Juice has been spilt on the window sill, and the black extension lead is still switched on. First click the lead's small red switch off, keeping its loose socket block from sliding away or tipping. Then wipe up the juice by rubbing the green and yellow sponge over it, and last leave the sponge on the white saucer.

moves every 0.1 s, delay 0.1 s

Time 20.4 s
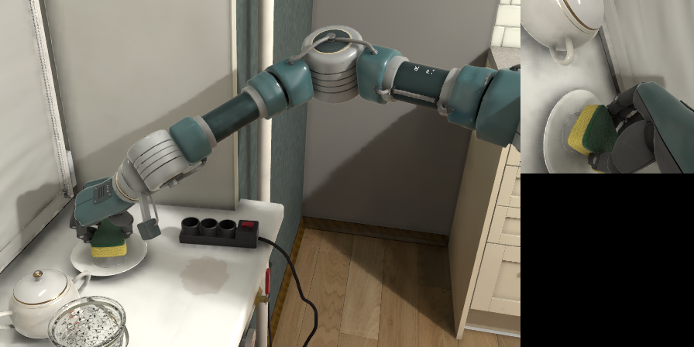C529 R430645457493588546401500485039t515516625i521569626m504569626r487564622l472564609e528575476

R500512499
R500512500
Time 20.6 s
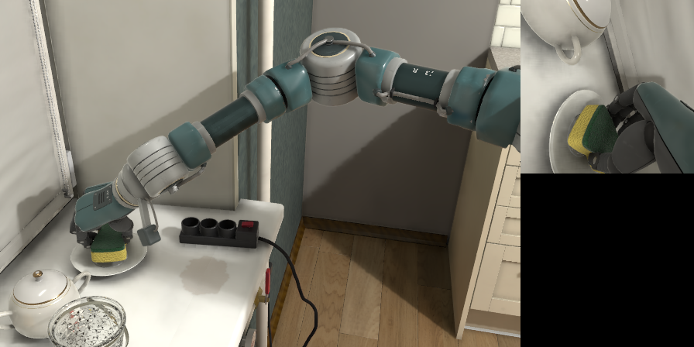C529 R430648457493588546401500485039t515516625i521569626m504569626r487564622l472564609e527575475

R501509500
R501504499
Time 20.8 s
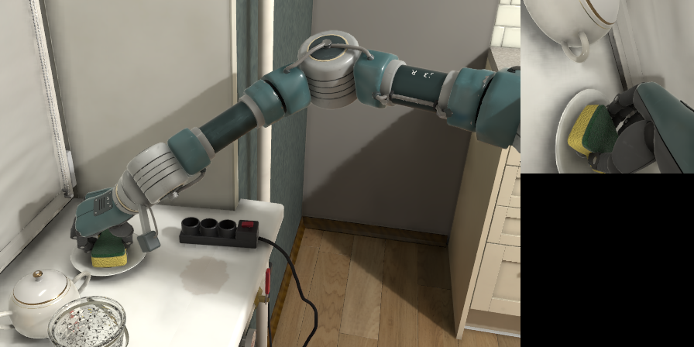C529 R430650457493588546401500485039t515516625i521569626m504569626r487564622l472564609e527576475

R501501500
hold
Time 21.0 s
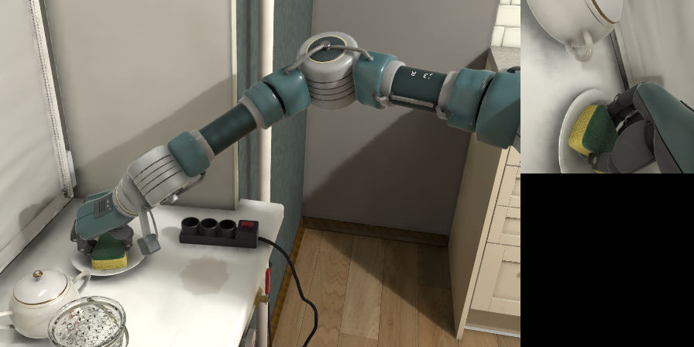C529 R430651457493588546401500485039t515516625i521569626m504569626r487564622l472564609e527576474

hold
hold
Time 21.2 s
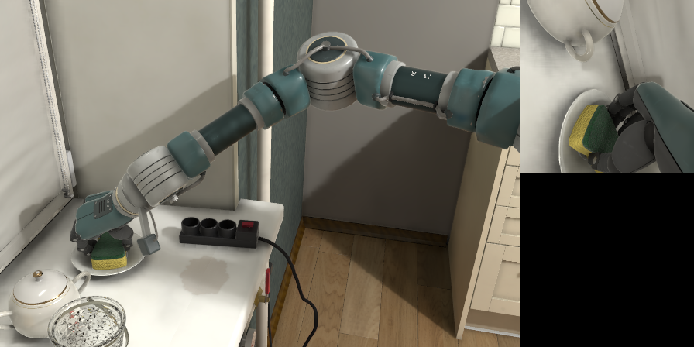C529 R430651457493588546401500485039t515516625i521569626m504569626r487564622l472564609e527576474

hold
Rt500502500i500503500m500504500r500505500l500506502
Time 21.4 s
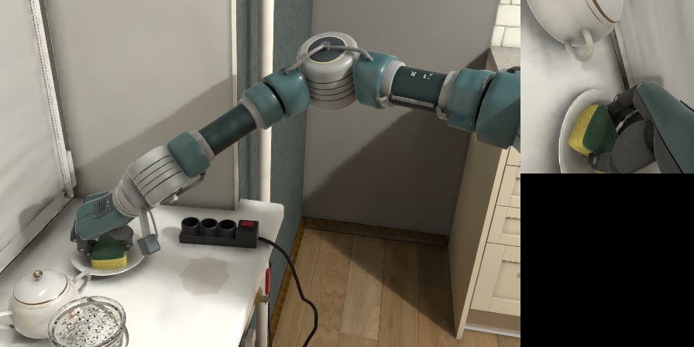C529 R430651457493588546401500485039t515516625i521569626m504569626r487564622l472564609e527576474

Rt500494500i500513500m500513500r500513501l499517502
Rt500489499i500518499m500518499r500524500l498524499
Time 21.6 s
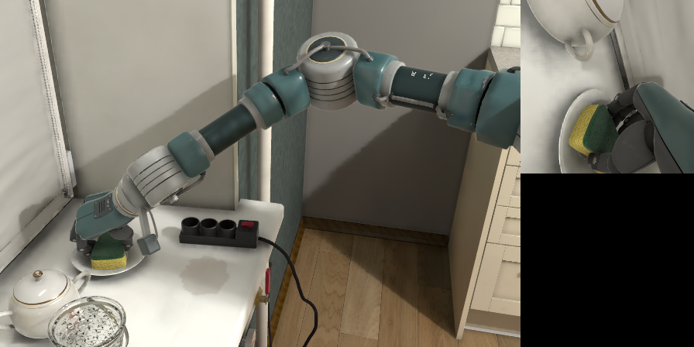C529 R430651457493588546401500485047t515513625i521575626m504575626r487571623l471573611e527576474

Rt500490499i500515498m500515499r501520499l500516498
Ri500508499r501513498l502507498
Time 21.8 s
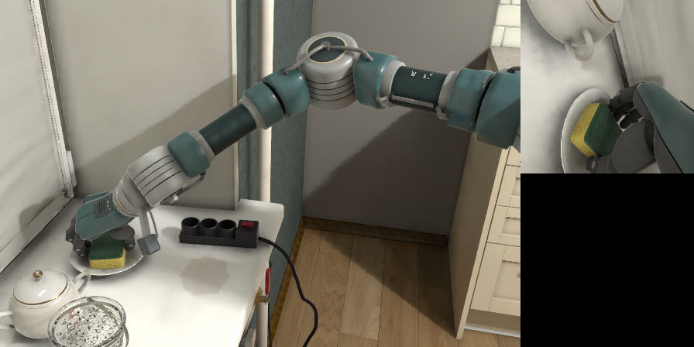C529 R430651457493588546401500485066t515506624i521587625m504587625r487587622l471588610e527576474

Rt500498500m500502500r500504499l502503499
Rl501503499
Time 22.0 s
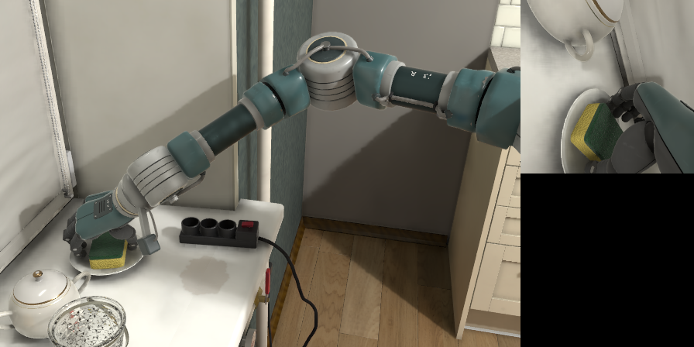C529 R430651457493588546401500485071t515504624i521590625m504590625r488591621l472589609e527576474

R502498499r500499500
R501494499
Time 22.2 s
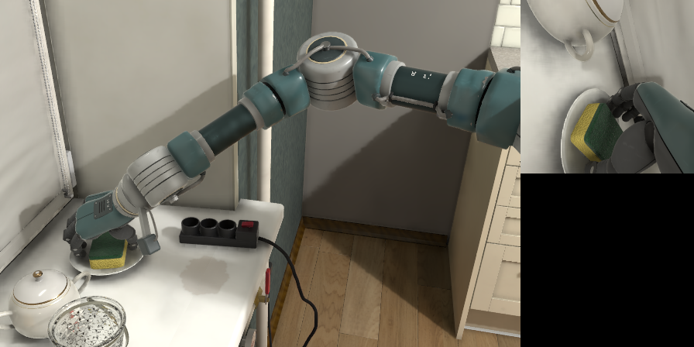C529 R430651457493588546401500485071t515504624i521590625m504589625r487590621l472591608e527576474

R502488499
R504479499
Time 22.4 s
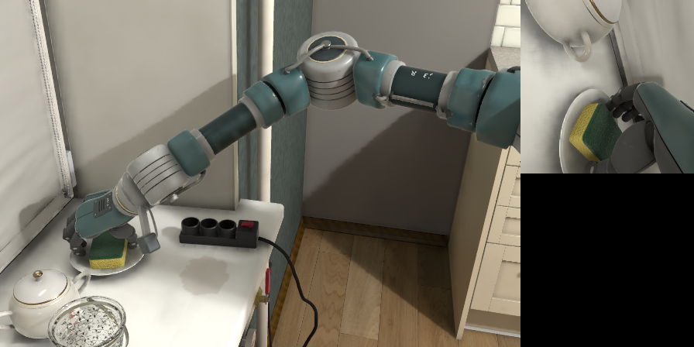C529 R430649457493588546401500485071t515504624i521590625m504589625r488590621l472591608e527576475

R508471498t500498500i500502500m500503500r500502500l500502499
R519469497t500492500i500508500m500508500r500508500l500506497
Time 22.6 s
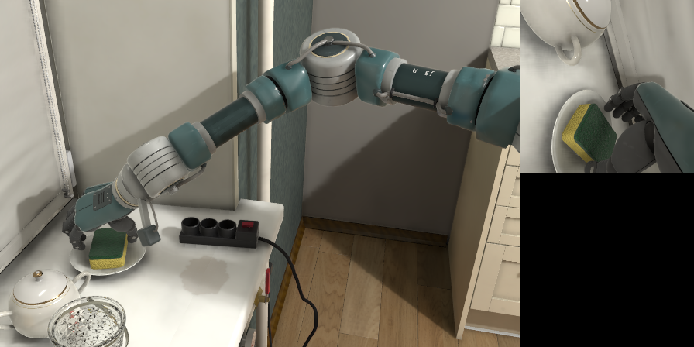C529 R431643457492588546401500485072t515504624i521590625m504590625r488590621l472592608e529574477

R531470494t500487500i500510501m500513500r500510500l500510496
R539471492t500487499i500512499m500514500r500512500l500509496
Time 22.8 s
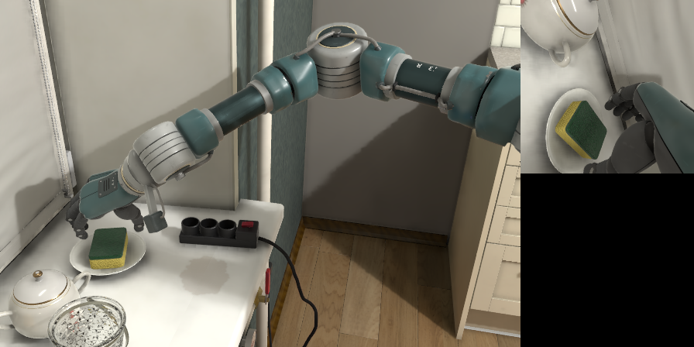C529 R437637456492588546401499484087t515496624i521598626m504598625r488597622l472598606e533573482

R542471491i500508498r500510500
R539475492r500506500l500504498
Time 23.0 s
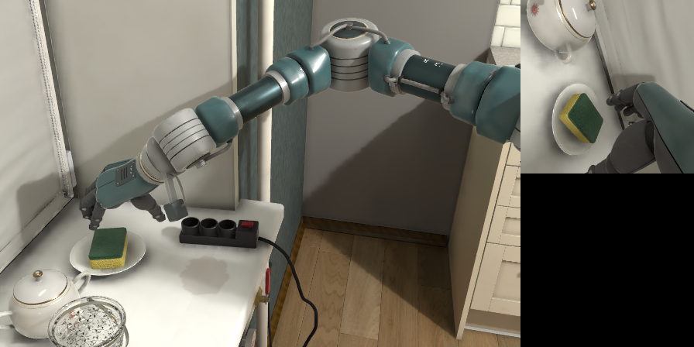C529 R445632454492588546401499484096t515489623i521603625m504606625r487605622l472602603e538573487

R532479494i500503499
R523485495
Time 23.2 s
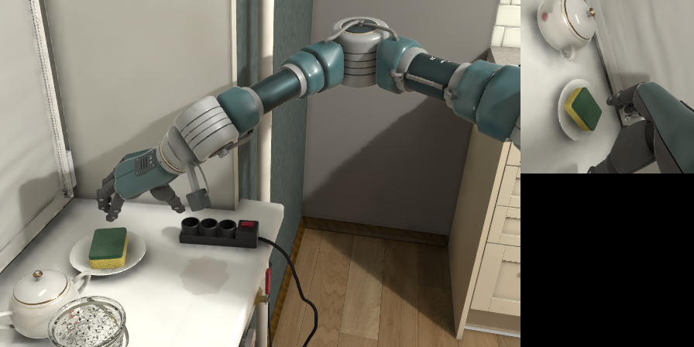C529 R452627453492588546401499484096t515488623i521603625m503607625r487607622l472604602e541573491

R515490497
hold
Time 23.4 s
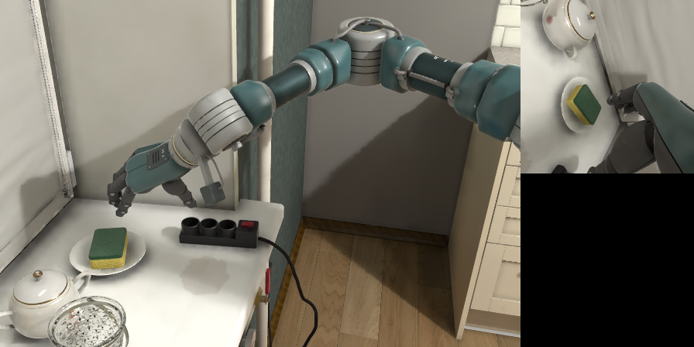C529 R455625452492588546401499485096t515488623i521604625m504607625r487607622l472605602e543574492

R503498499
hold
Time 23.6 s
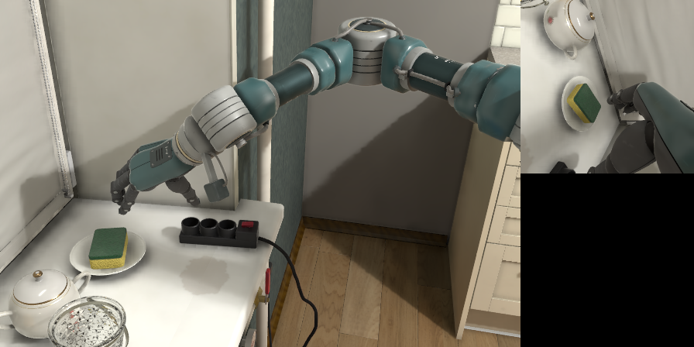C529 R456625452492588546401500485096t515488623i521604625m504607625r487607622l472605602e543574492

hold
hold
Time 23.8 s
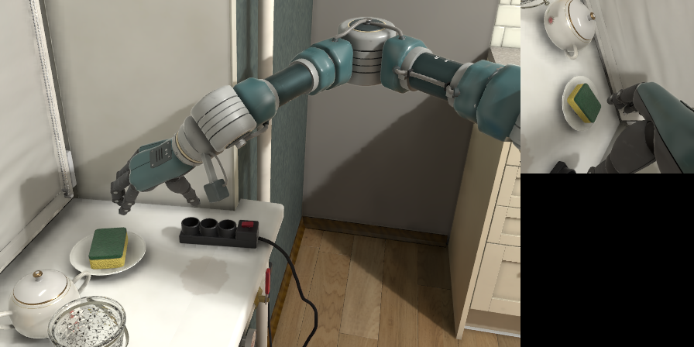C529 R456625452493588546401500485096t515488623i521604625m504607625r487607622l472605602e543574492

hold
hold
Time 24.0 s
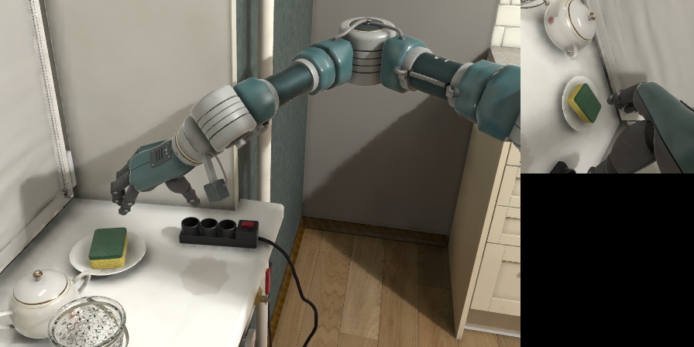C529 R456625452493588546401500485096t515488623i521604625m504607625r487607622l472605602e543574492

hold
hold
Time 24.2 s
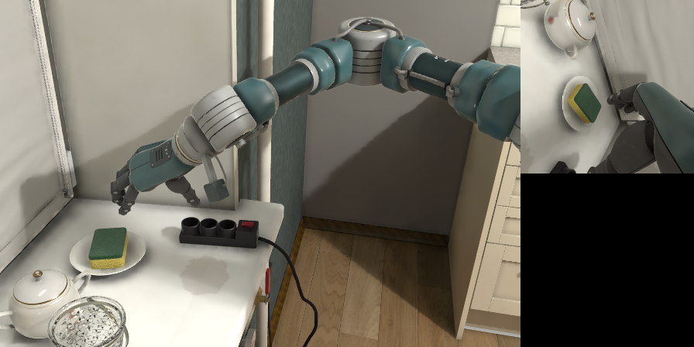C529 R456625452493588546401500485096t515488623i521604625m504607625r487607622l472605602e543574492

hold
hold
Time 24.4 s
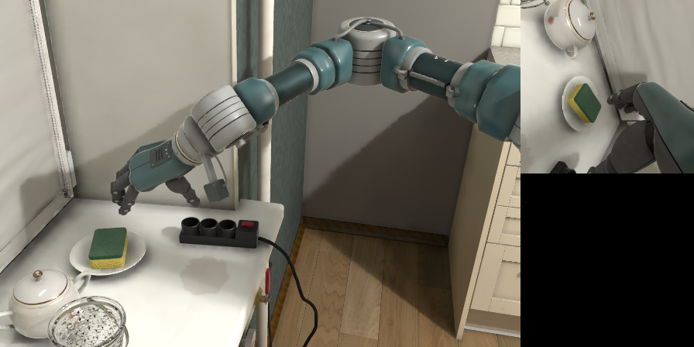C529 R456625452493588546401500485096t515488623i521604625m504607625r487607622l472605602e543574492

hold
hold
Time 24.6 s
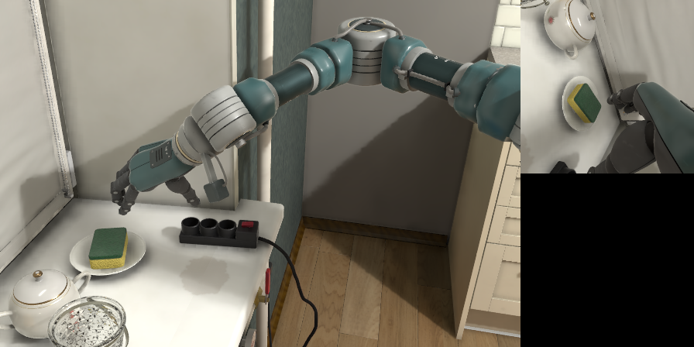C529 R456625452493588546401500485096t515488623i521604625m504607625r487607622l472605602e543574492

hold
hold
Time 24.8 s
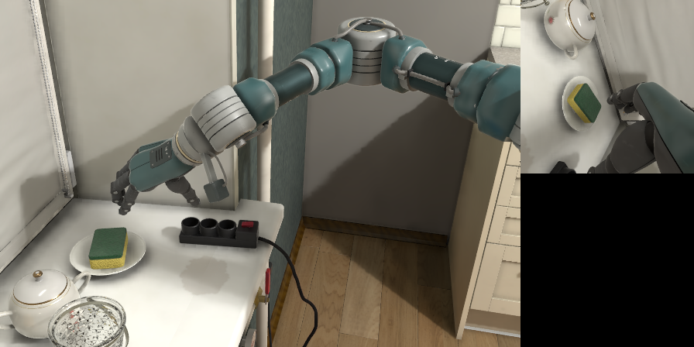C529 R456625452493588546401500485096t515488623i521604625m504607625r487607622l472605602e543574492

hold
hold
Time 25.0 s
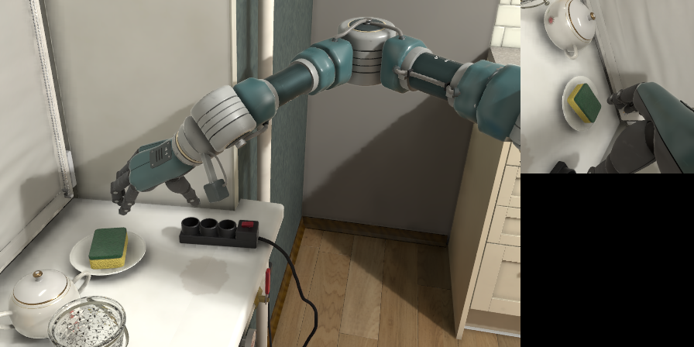C529 R456625452493588546401500485096t515488623i521604625m504607625r487607622l472605602e543574492

done
